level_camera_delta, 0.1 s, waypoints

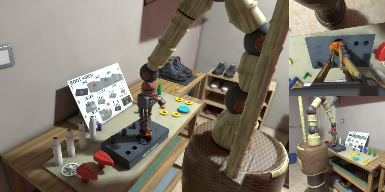R 45 608 870, 1 100 1, -62 1 -78, 14. Camera 741, 3 45 89, 100 -6 0

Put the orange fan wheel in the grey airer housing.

R494516492499499501494
